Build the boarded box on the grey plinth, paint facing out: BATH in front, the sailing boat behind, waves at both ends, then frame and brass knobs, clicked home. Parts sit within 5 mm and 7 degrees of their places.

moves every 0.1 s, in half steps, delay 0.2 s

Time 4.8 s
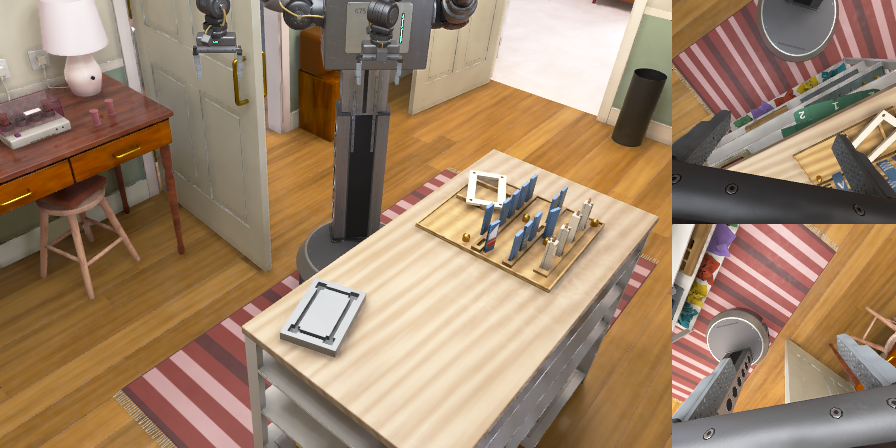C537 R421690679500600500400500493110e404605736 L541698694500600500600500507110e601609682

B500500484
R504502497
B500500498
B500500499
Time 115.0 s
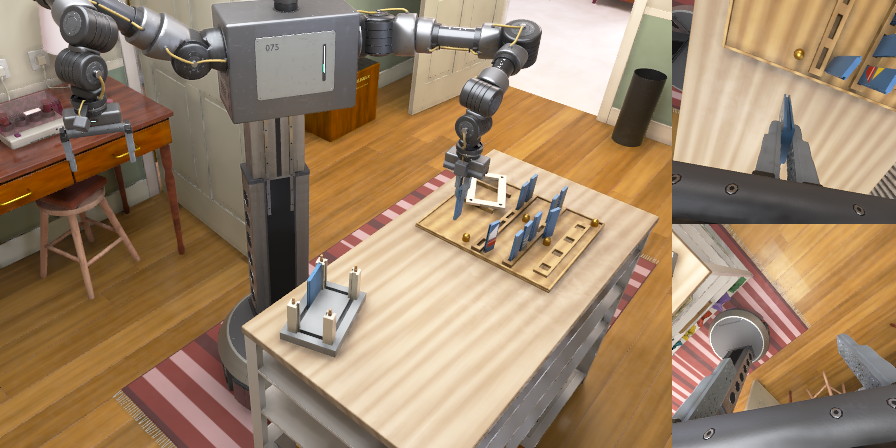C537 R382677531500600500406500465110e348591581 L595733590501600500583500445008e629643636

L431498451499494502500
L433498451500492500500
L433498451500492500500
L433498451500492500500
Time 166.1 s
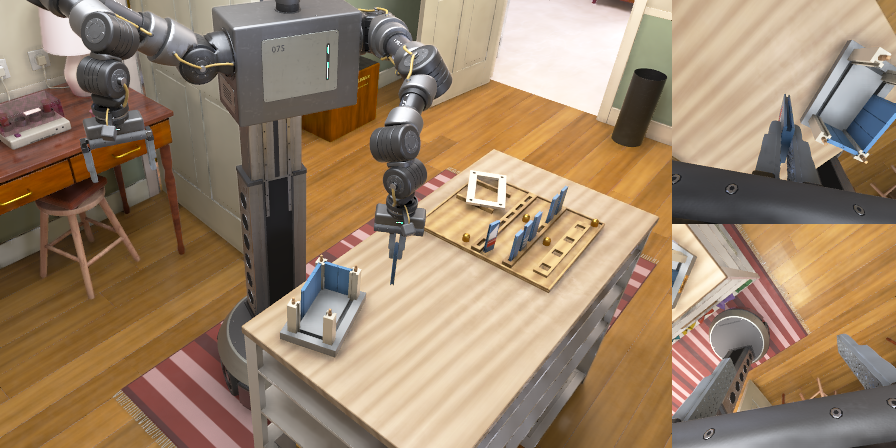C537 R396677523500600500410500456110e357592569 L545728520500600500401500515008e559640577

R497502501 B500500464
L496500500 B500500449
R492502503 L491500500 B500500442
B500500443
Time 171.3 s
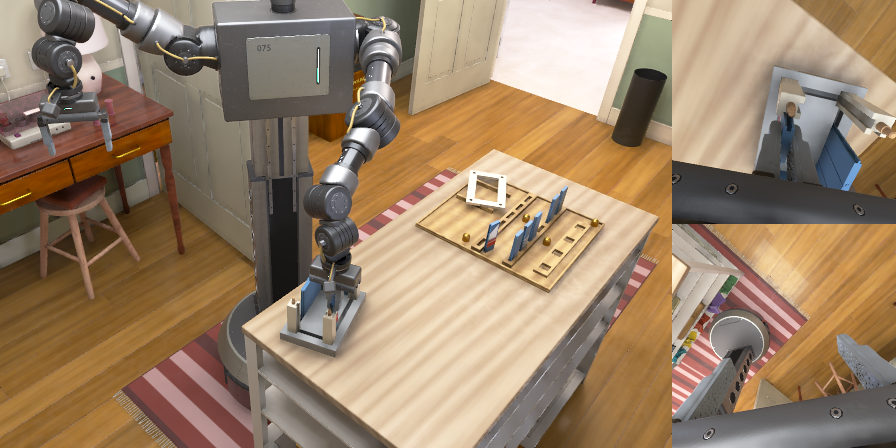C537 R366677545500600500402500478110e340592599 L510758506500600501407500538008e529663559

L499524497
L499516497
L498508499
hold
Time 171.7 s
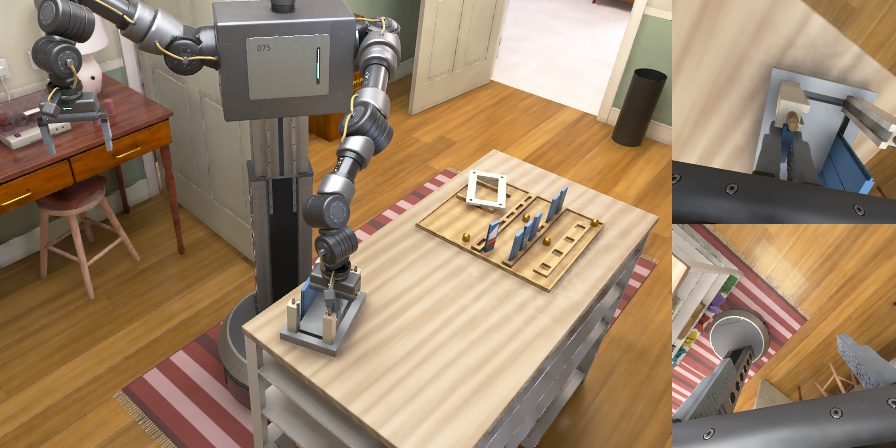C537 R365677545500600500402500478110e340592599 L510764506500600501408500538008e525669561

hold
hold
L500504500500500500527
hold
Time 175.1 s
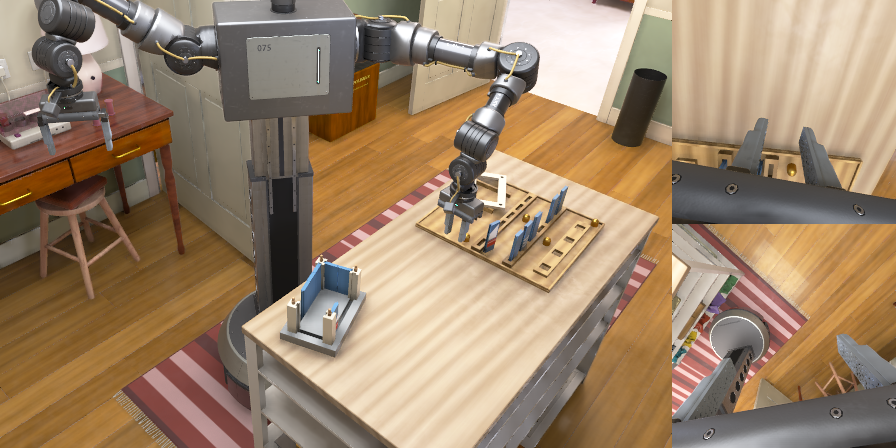C537 R366677545500600500402500478110e340591599 L593751570500600500432500573035e623648611

L592506570500514500500
L587508568501512498500
L582508563501508498500
L563506548
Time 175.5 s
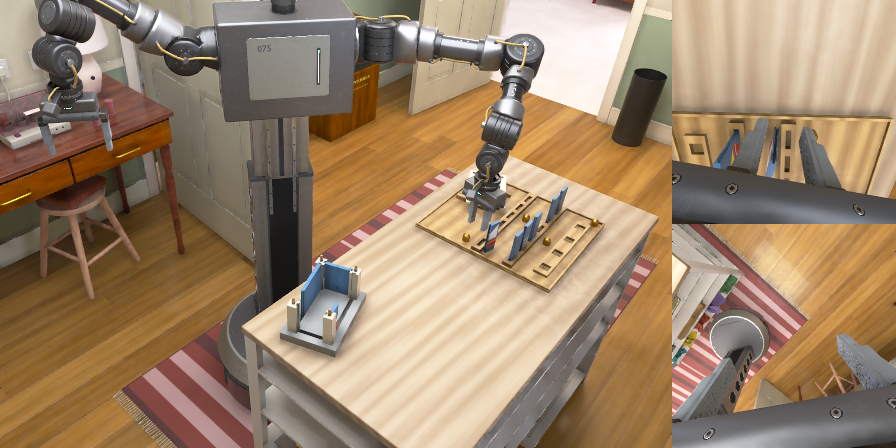C537 R366677545500600500402500478110e340592600 L612752584500600499440500580035e630650632

L543504534500502500500
L523502516
hold
hold
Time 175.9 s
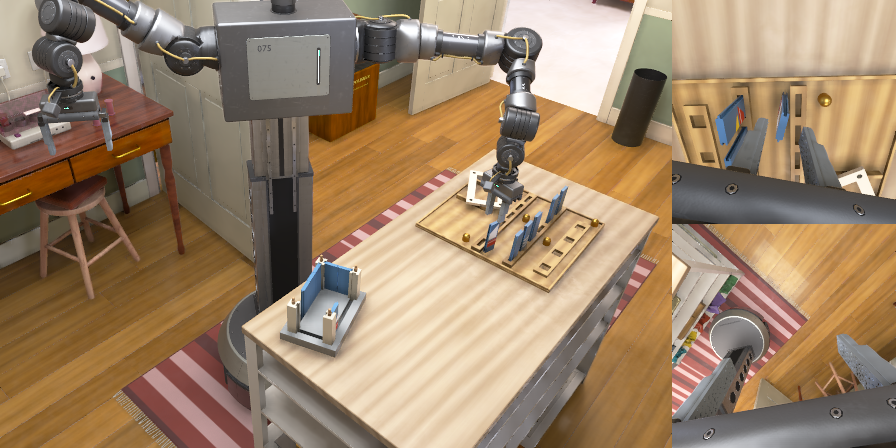C537 R366677545500600500402500478110e340592600 L625753594500600500443500582035e632651645

hold
hold
L500516500
L500532500
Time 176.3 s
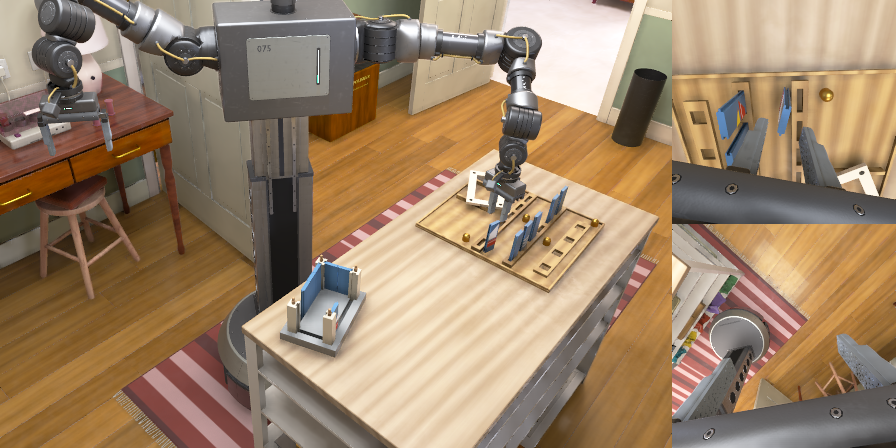C537 R366677545500600500402500478110e340592600 L626752595500600500443500582035e633651646

L501550498
L501556498
L500550500
L499538502
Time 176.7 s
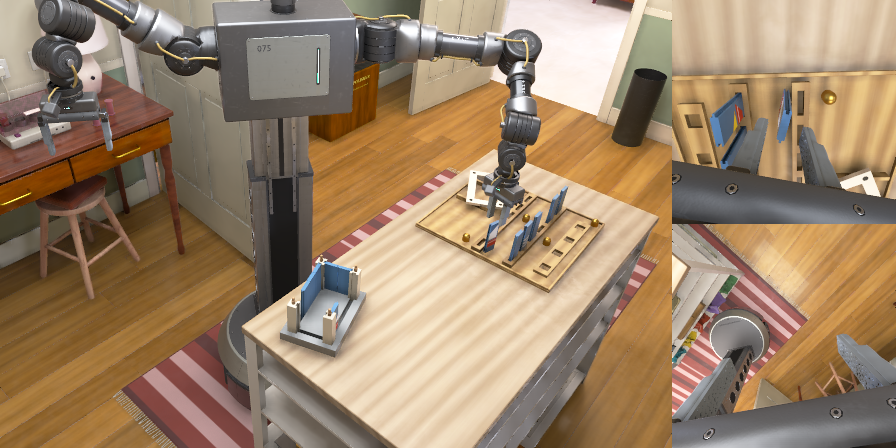C537 R366677545500600500402500478110e340592600 L626758594500600500443500582035e632653643

L499522502
hold
hold
L500502500500500500465
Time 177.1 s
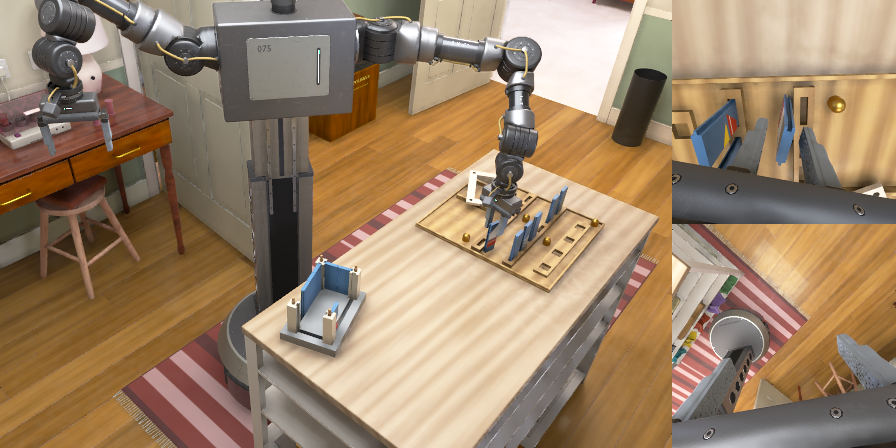C537 R366677545500600500402500478110e340592600 L626765594500600500443500582035e632656640

hold
hold
hold
hold
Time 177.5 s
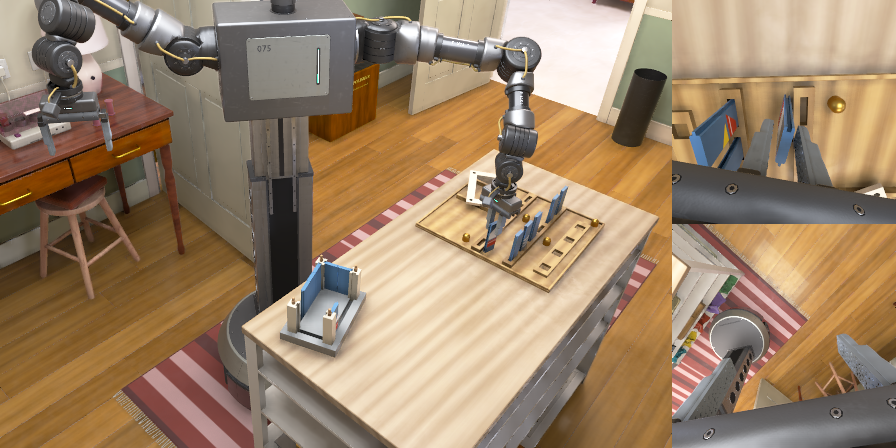C537 R366677545500600500402500478110e340592600 L626765594500600500443500582024e632656640

hold
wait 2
L500480500
L498456499
L485430490
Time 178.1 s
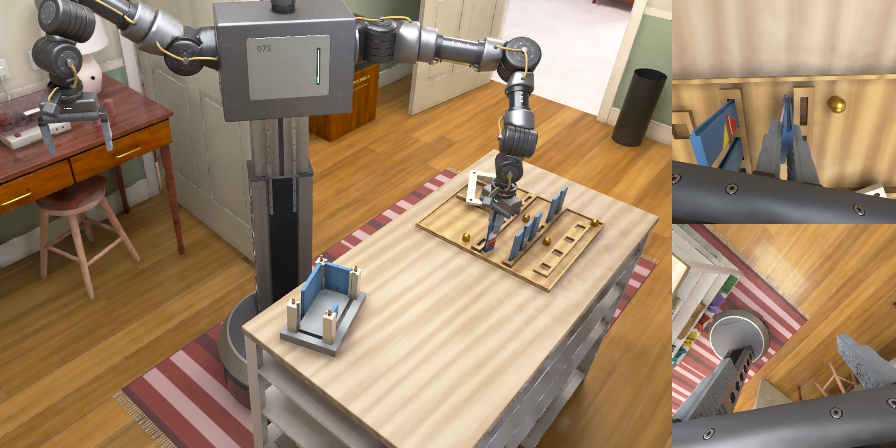C537 R366677545500600500402500478110e340592600 L626766594500600500443500582008e632656640

L466416478
L443418459500498500500
L425434445502494501500
L410454435502490501500
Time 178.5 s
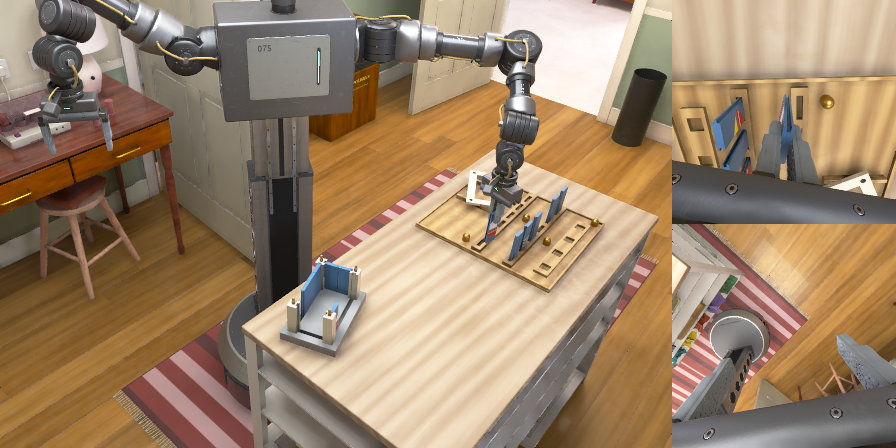C537 R366677545500600500402500478110e340592600 L623753592500600499443501582008e632652643

L405466430502486501500
L403476431500484500500
L403480431500484500500
L402482433500484500500e458482395
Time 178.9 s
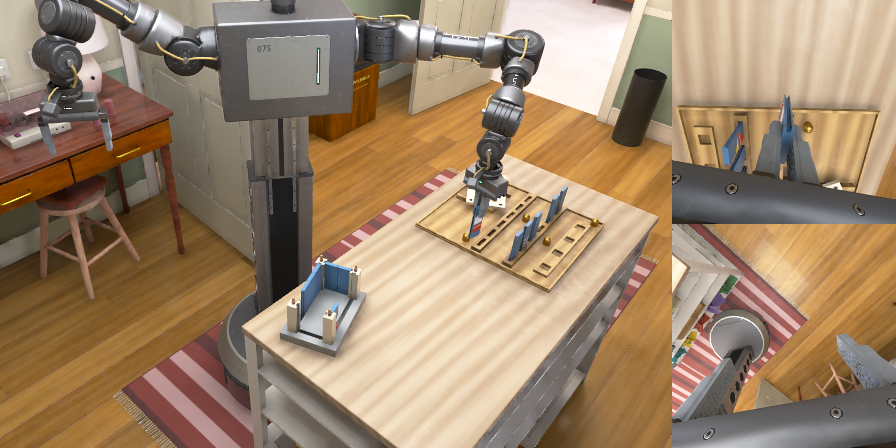C537 R366677545500600500402500478110e340592600 L607742581500600500438500578008e630648630

L401482430500482500500
L402482429500482500500
L402482429499482502500e436476401
L403482431499482502500e428464404
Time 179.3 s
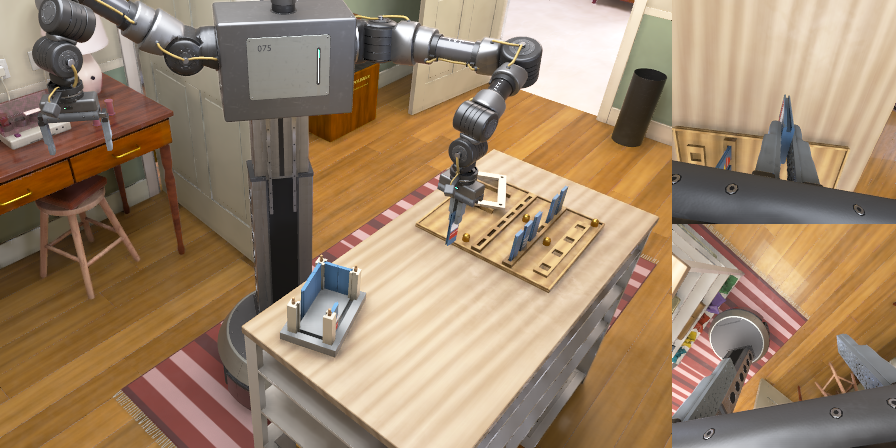C537 R366677545500600500402500478110e340592600 L587738567500600500429500571008e622645609

L403480431499482502500
L403482431500484500500
L401482430500484500500e413480421
L403482431500482500500e406470426
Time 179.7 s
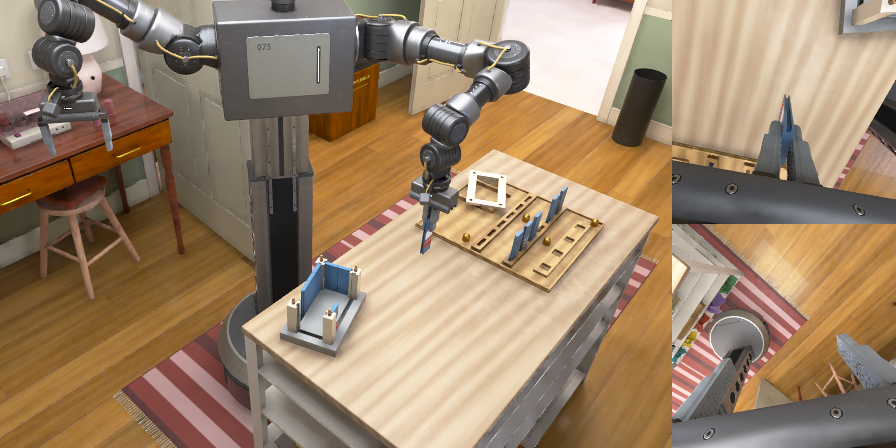C537 R366677545500600500402500478110e339591599 L567734553500600500421500561008e608640590

L405480430498482499500e404472434
L404480429498482499500
L403482431499484502500
L403484431499484502500
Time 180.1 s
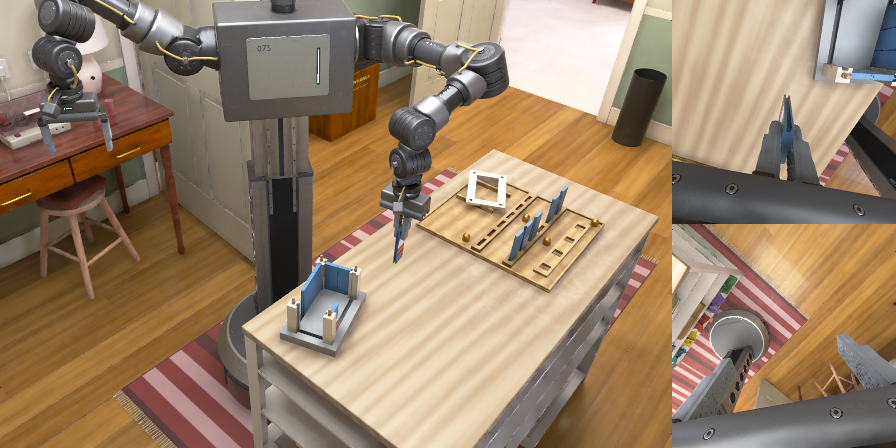C537 R366677545500600500402500478110e340592600 L548730539500600500414500551008e590636574

L403486431500486500500
L408496434498488499500
L416508440
L435530455
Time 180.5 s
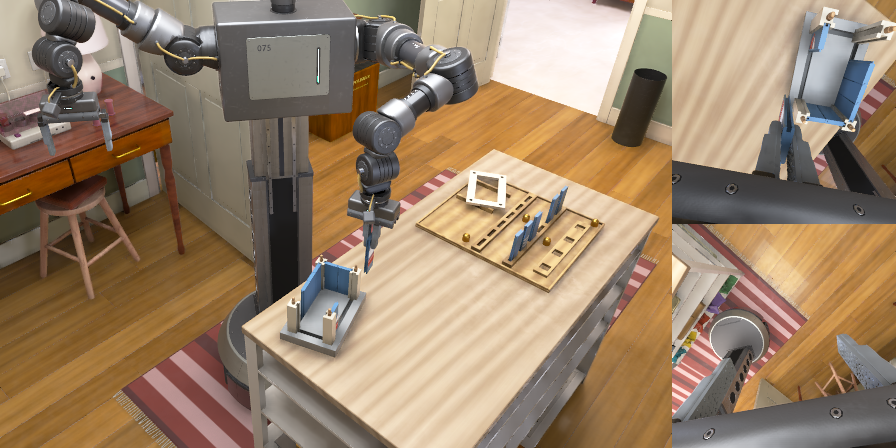C537 R366677545500600500402500478110e340592599 L528726525500600501409500541008e569636564

L458548472
L482554486
L496550495
L503532499500498500500
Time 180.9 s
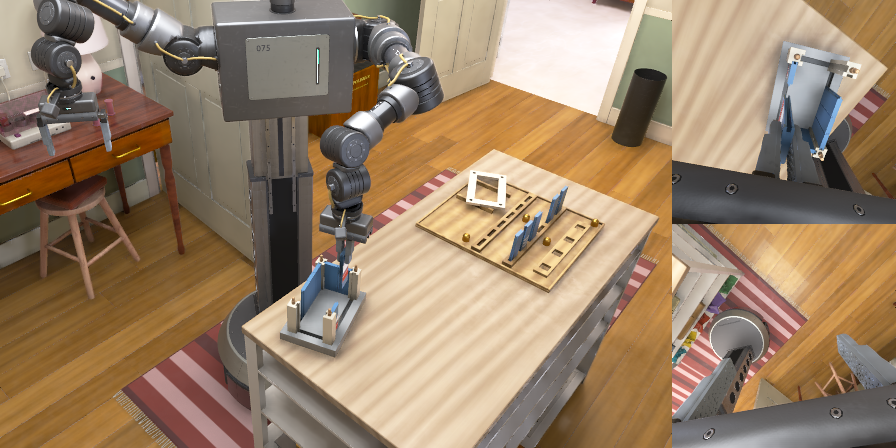C537 R365677545500600500402500478110e340592599 L514730515500600500408500539008e551641559

hold
hold
hold
hold
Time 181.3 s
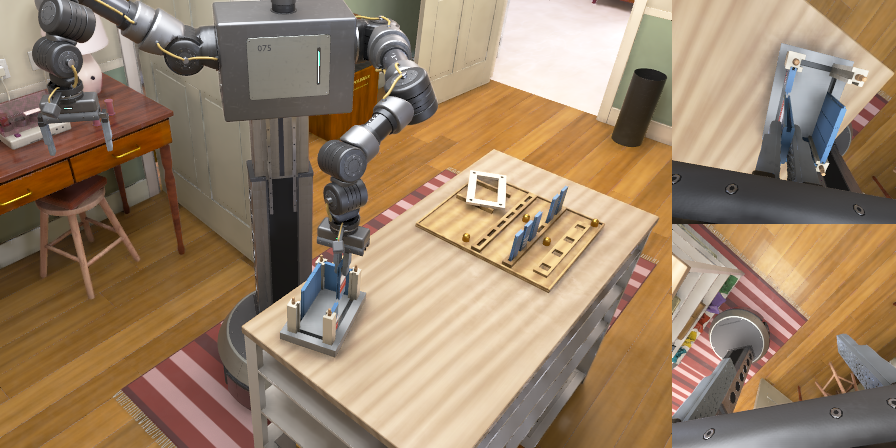C537 R366677545500600500402500478110e340592599 L514737514500600500407500538008e549645559

L500506500
L501510498
L498514499
L498514499
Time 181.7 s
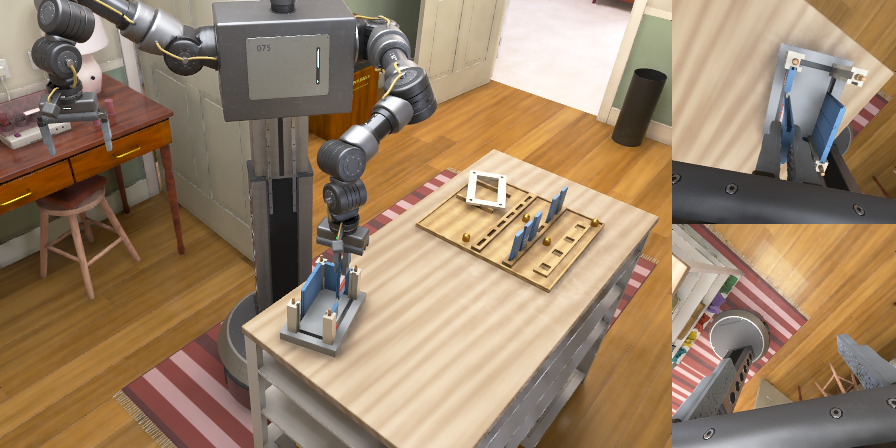C537 R365677545500600500402500478110e340592599 L514737514500600500407500538008e549645559

L499516502
L500516500
hold
hold
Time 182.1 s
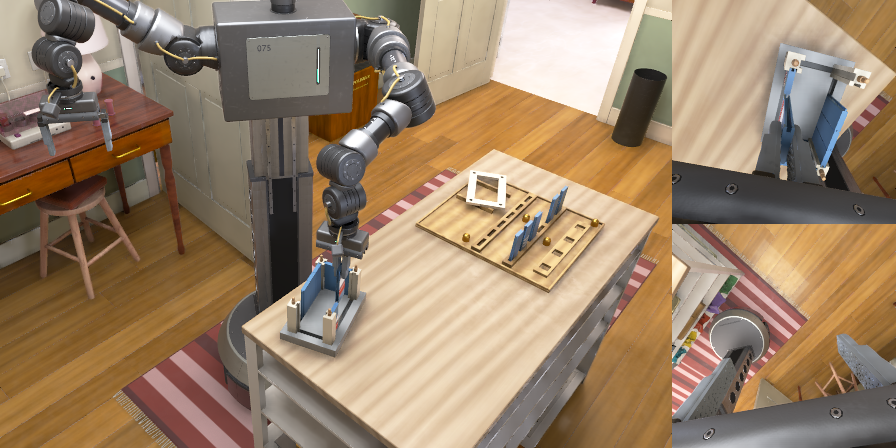C537 R365677545500600500402500478110e340592599 L513740514500600500407500538008e548647558

L502502501
hold
hold
L500522500
L500544500
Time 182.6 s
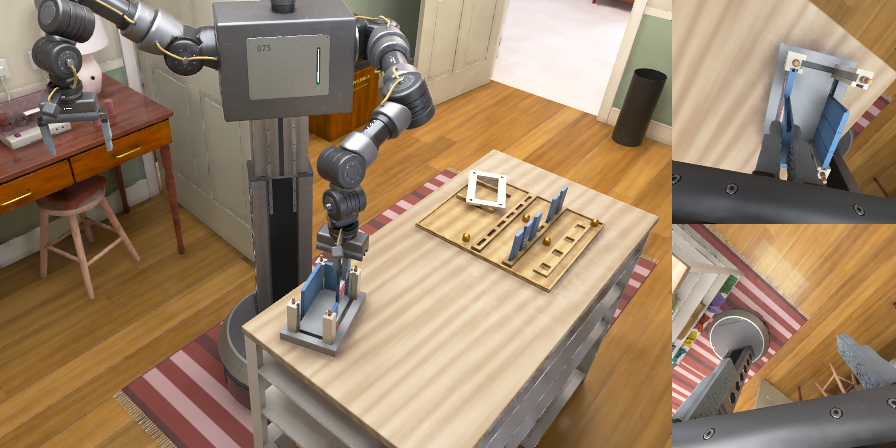C537 R366677545500600500402500478110e340592599 L514741514500600500407500538008e548648558

L500566500
L501572498
L500564500
L500546500
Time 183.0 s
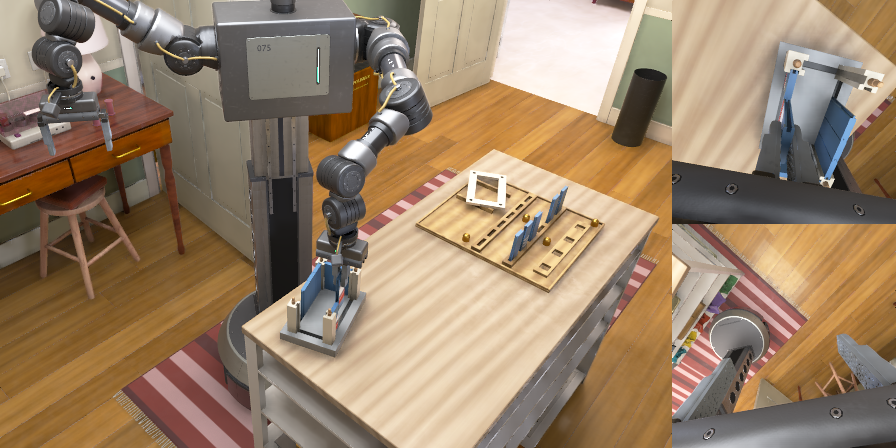C537 R366677545500600500402500478110e340592599 L513748514500600500407500538008e547653558

L500538500
L502538501
L502536501
L501530498
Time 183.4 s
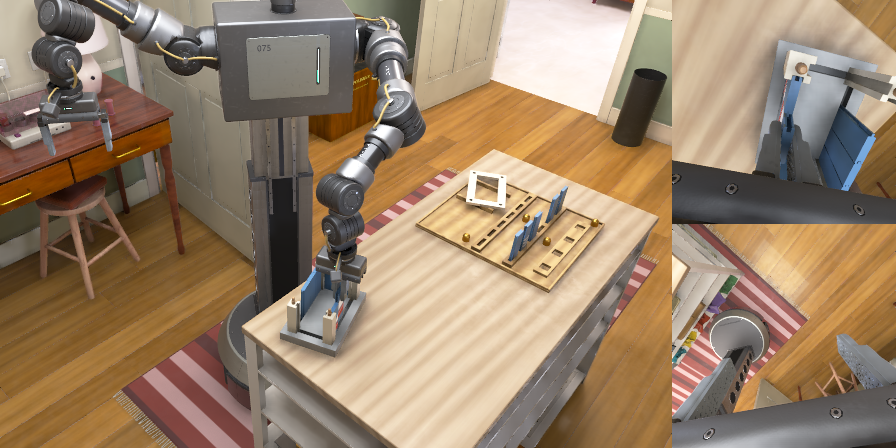C537 R366677545500600500402500478110e340592599 L513758514500600500407500538008e544660559

L498522499
L498516499
hold
L500506500
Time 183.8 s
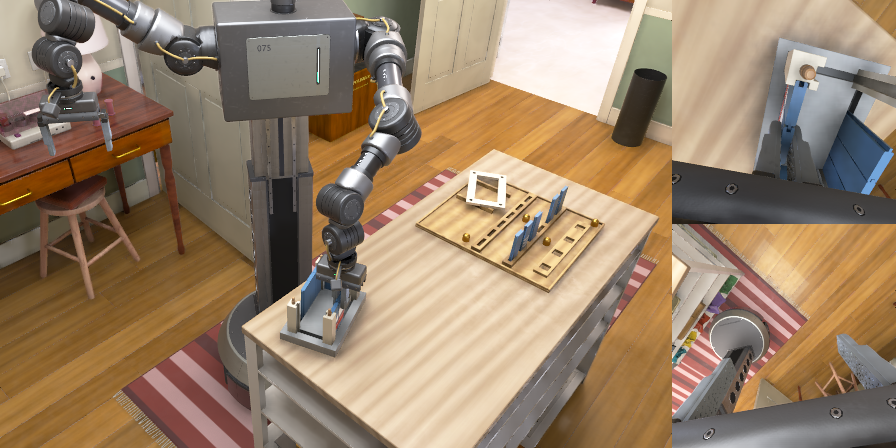C537 R366677545500600500402500478110e340592599 L514764514500600500407500538008e542665559

hold
hold
L500506500500500500527
hold
hold
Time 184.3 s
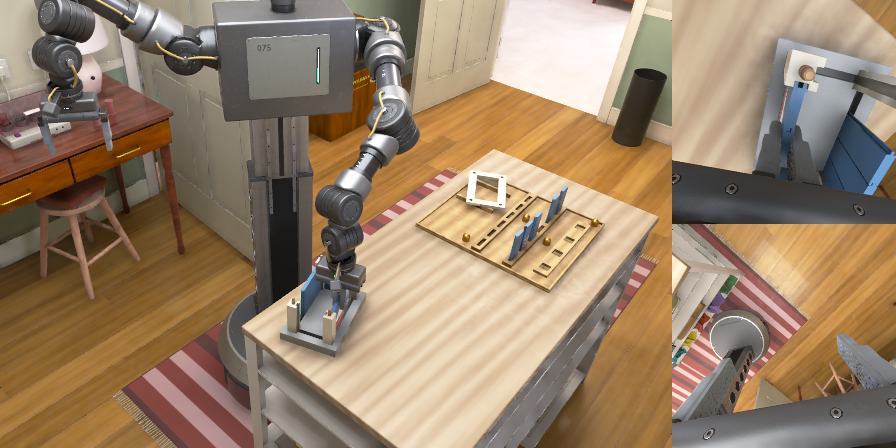C537 R366677545500600500402500478110e340592599 L513765514500600500407501538008e541665559

hold
hold
hold
hold
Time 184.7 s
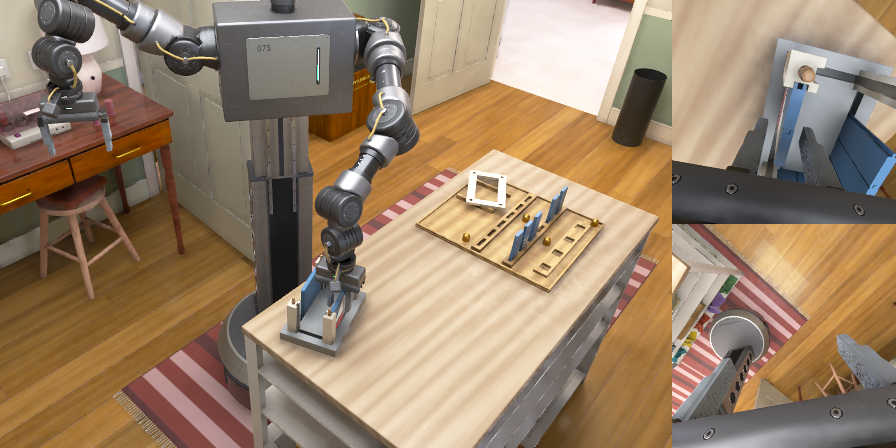C537 R366677545500600500402500478110e340592599 L513765514501600500408501538035e541666559

hold
L501498498
L502482501
L505460503
L519438512
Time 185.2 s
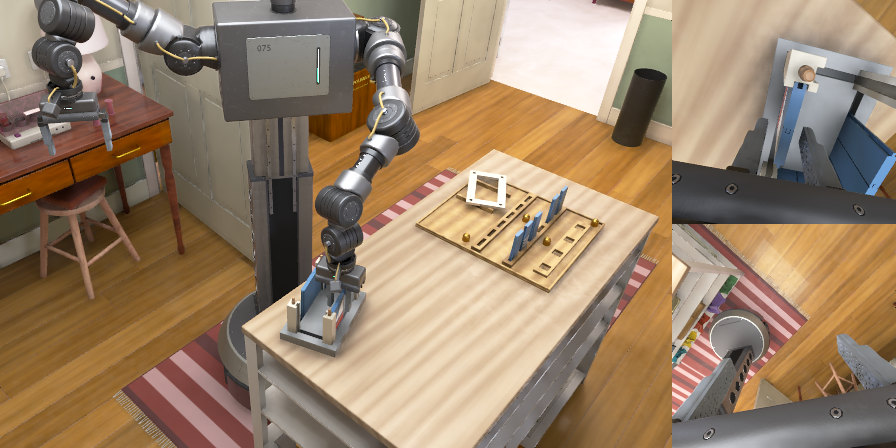C537 R366677545500600500402500478110e340592599 L513765514501600500408501538035e541666559

L537428524502498501500
L565438540502492501500e598440511
L585456553502482501500e613452521
L596478562500468500500
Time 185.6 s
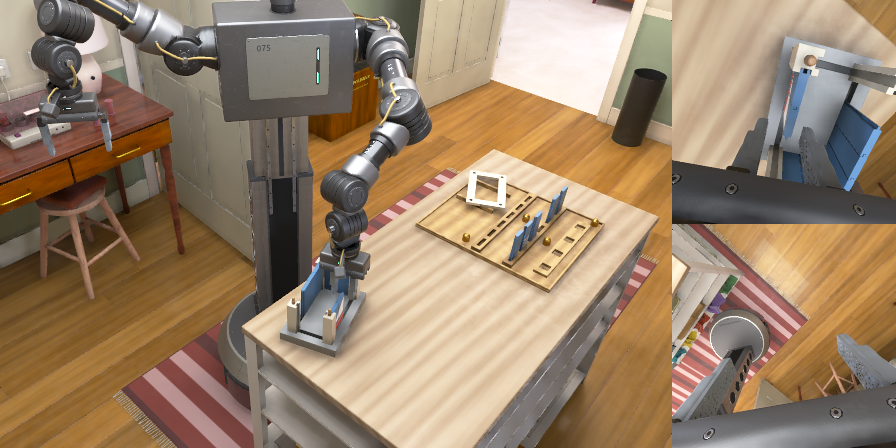C537 R365677545500600500402500478110e340592599 L517754516501600500407501538035e550657559

L600490563500456500500
L600500563502444501500
L598504562502438501500
L600508563502434501500
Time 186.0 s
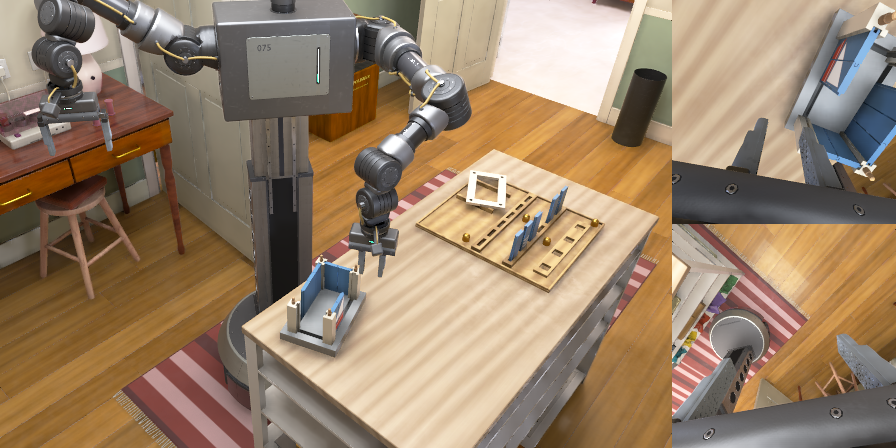C537 R366677545500600500402500478110e339592599 L532748526501600500403501523035e574651565

L600508563500434500500
L598506562500436500500
L598506562500436500500e584500573
L600508563500436500500e579500577
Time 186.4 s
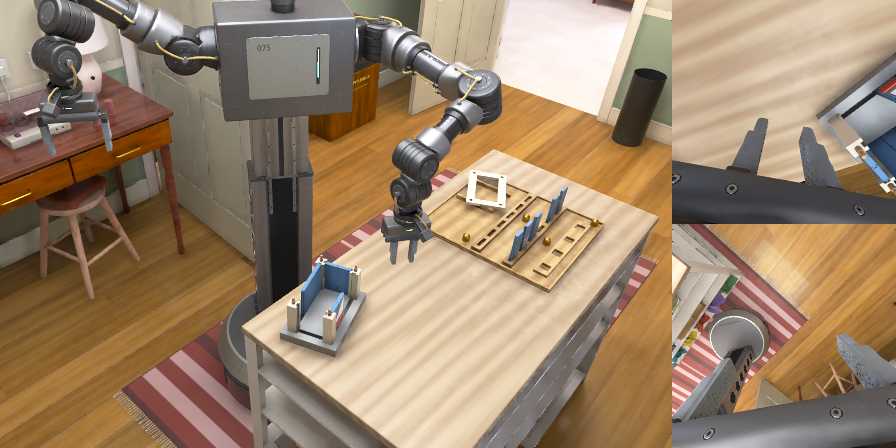C537 R365677545500600500402500478110e339592599 L555748540500600500403500474035e595653577

L600508563500434500500e575500584
L598506562502434501500
L600504563502434501500
L600508563500436500500
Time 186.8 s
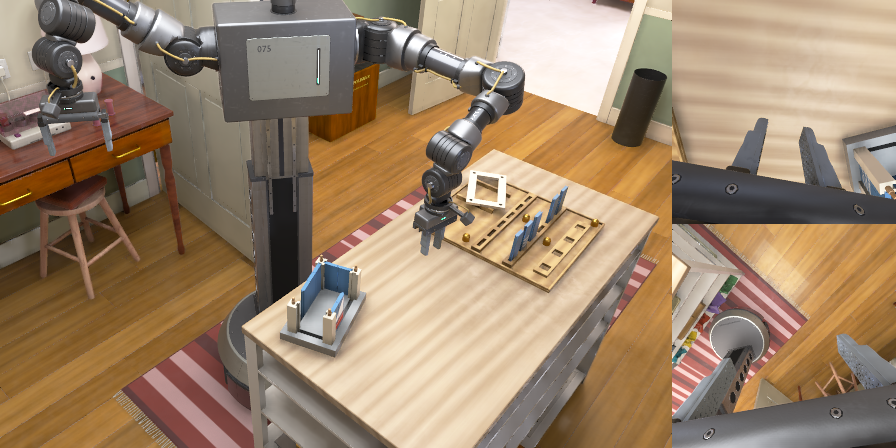C537 R366677545500600500402500478110e340592600 L572749551500600499421500439035e611654593

L601506562501436498500
L598506562501436498500
L598506562500434500500
L600508563500434500500
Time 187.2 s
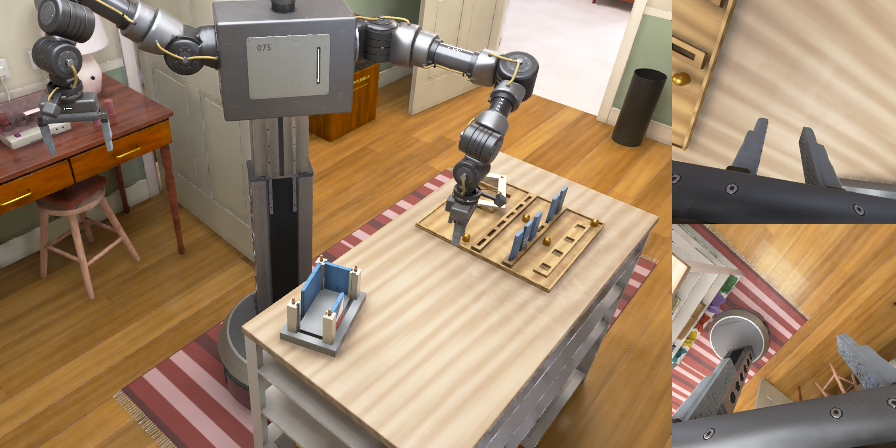C537 R366677545500600500402500478110e339592599 L595750565500600500461500408035e623654611

L601506562500434500500e525490581
L601506562500434500500
L598506562500434500500
L598506562500436500500
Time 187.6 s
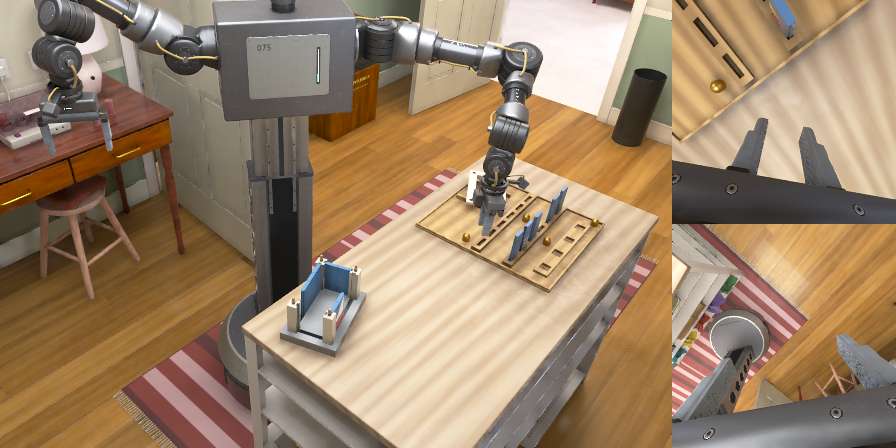C537 R366677545500600500402500478110e340592599 L615751578500600500506500400035e630654629

L598506562500436500500
L600506563501440498500
L600506563501446498500
L597506560500458500500
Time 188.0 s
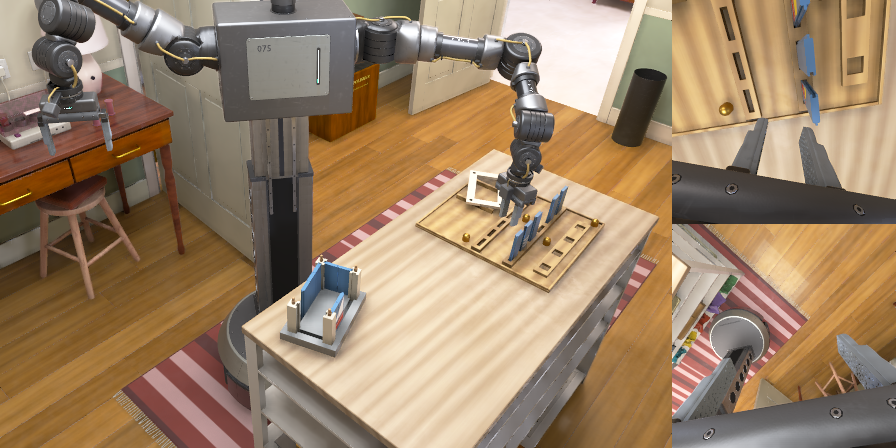C537 R366677545500600500402500478110e340592600 L632751588499600500544500410035e632654643

L590506556500470500500
L570506543500484500500
L548504529501492498500
L524502515
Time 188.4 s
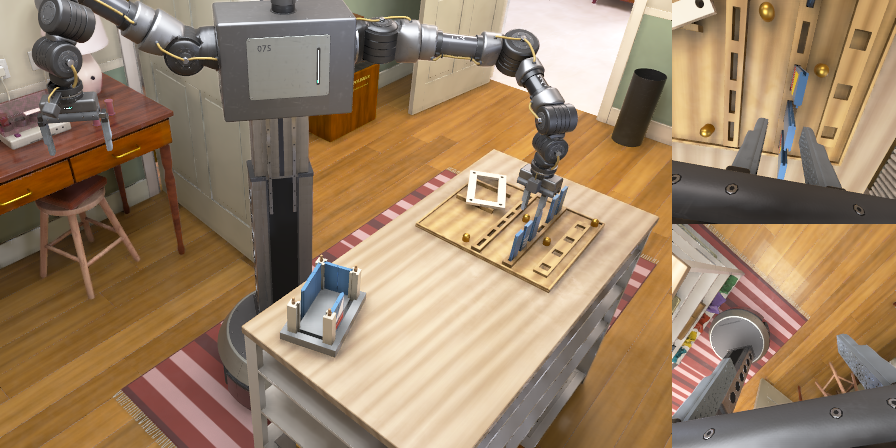C537 R366677545500600500402500478110e340592600 L654752602499600500574500433035e633654651

hold
L500502500
hold
hold
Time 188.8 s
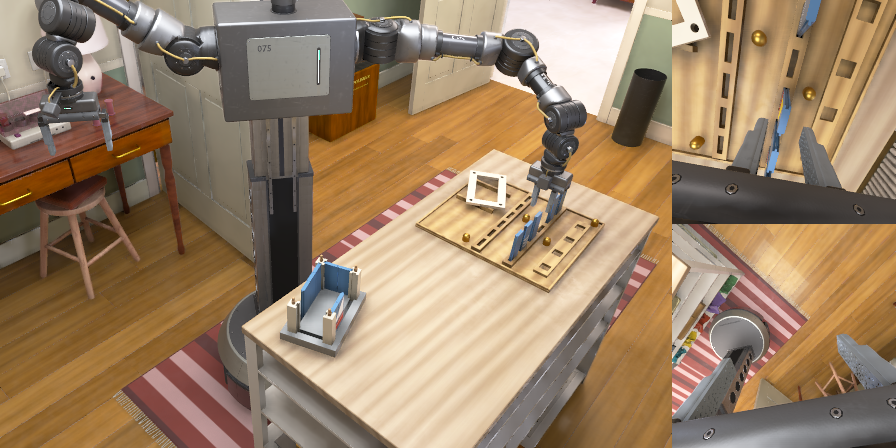C537 R366677545500600500402500478110e340592600 L661753606500600500576500435035e633655652

L500518500500502500500
L500534500
L499548502
L500554500e498512478
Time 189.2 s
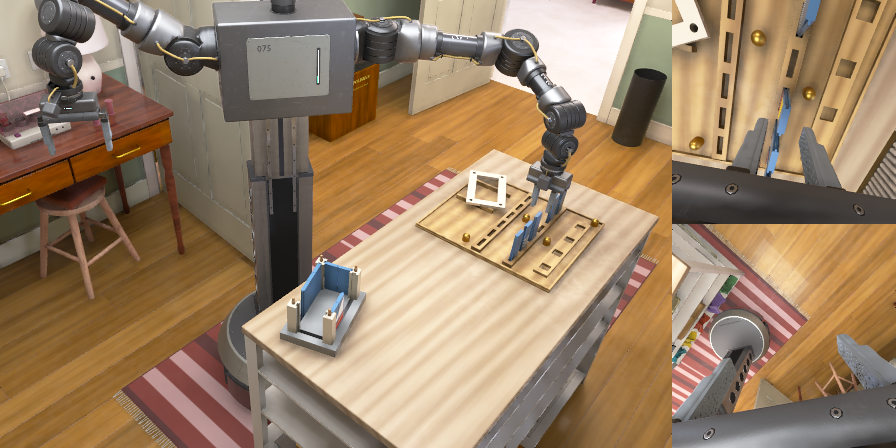C537 R366677545500600500402500478110e340592600 L661753606500600500576500435035e633655651

L500550500
L500538500
L499522502
hold
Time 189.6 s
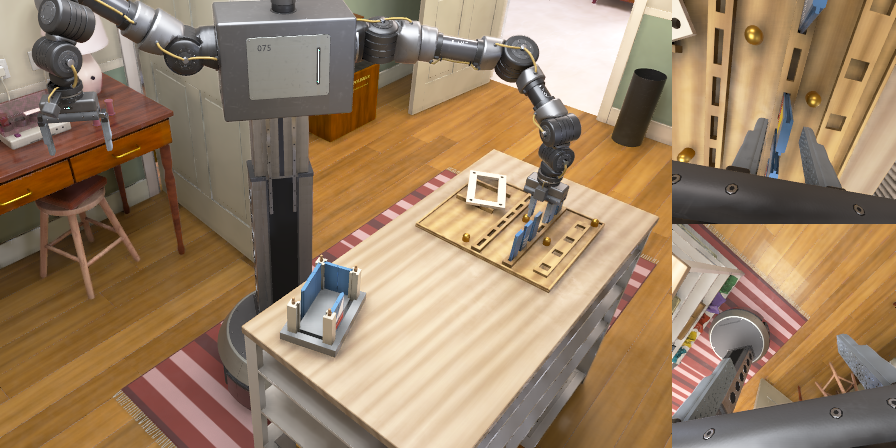C537 R366677545500600500402500478110e340592600 L661762606500600500576500434035e632658647

hold
L500502500500500500465
hold
hold
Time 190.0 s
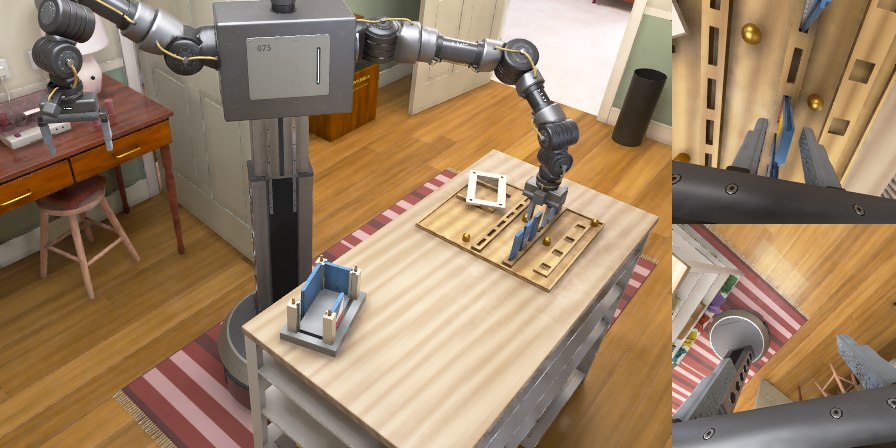C537 R366677545500600500402500478110e340592599 L661766606500600500576500435035e632659646

hold
hold
hold
hold
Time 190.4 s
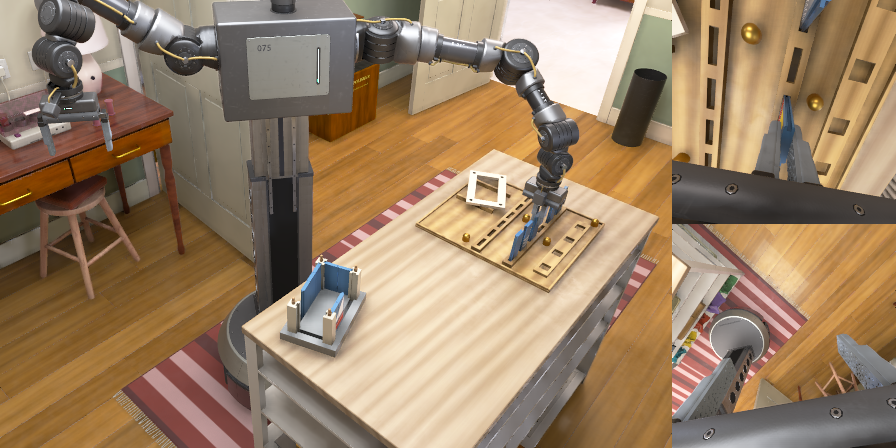C537 R366677545500600500402500478110e340592599 L661766606500600500576500435009e632659646

hold
L500482500
L500458500
L500424500
L498402499
L494392499
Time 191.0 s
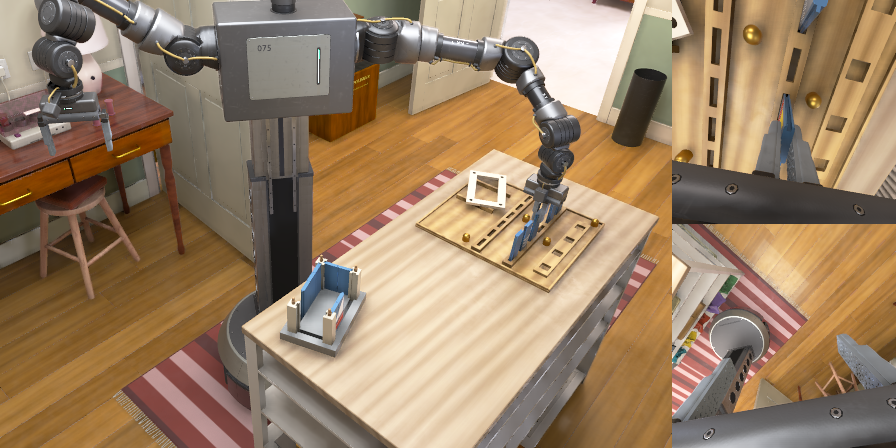C537 R366677545500600500402500478110e340592599 L661762606500600500576500435008e632657648

L488396494
L465412480500504500500
L438430463500508500500
L417454452502520501500
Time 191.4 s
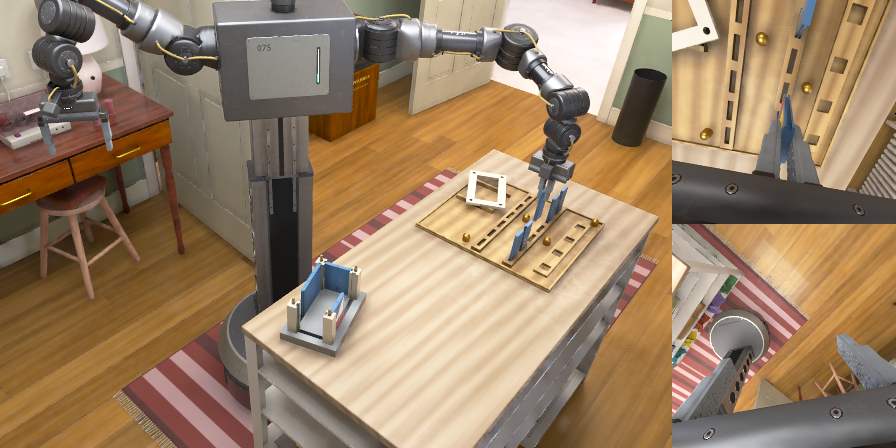C537 R366677545500600500402500478110e340592599 L660741606500600500576500435008e633651655

L403470443502534501500
L398484440501550503500
Re503498499 L396492439499560502500e499482450
Re503498499 L396498439499568502500e496472439
